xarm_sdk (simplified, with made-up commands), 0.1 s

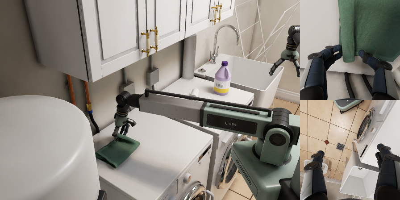R 573 -183 286, 0 0 -100, 37 93 0, 126, tips 0 -75 146, 12 74 147, -12 74 147. L 448 784 47, 9 14 -99, -80 60 1, 41, tips 0 30 146, 12 -29 147, -12 -29 147. Camera -710 767 931, 86 -11 -50, -13 -99 -1
right.set_servo_cartesian([573.3, -183.3, 285.9, 179.8, 0.0, 158.3])
right.set_gripper_position(850)
right.move_thumb(0.0, -74.9, 145.6)
right.move_index(11.5, 73.6, 146.7)
right.move_middle(-11.5, 73.6, 146.7)
left.set_servo_cartesian([448.3, 784.4, 46.9, 179.4, 9.6, -126.8])
left.set_gripper_position(280)
left.move_thumb(0.0, 29.9, 145.6)
left.move_index(11.5, -28.6, 146.9)
left.move_middle(-11.5, -28.8, 146.8)

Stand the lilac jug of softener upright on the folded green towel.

left.set_servo_cartesian([449.4, 783.5, 73.6, 179.5, 9.6, -126.8])
left.set_gripper_position(267)
left.move_thumb(0.0, 29.5, 145.7)
left.move_index(11.5, -28.2, 147.1)
left.move_middle(-11.5, -27.9, 146.5)
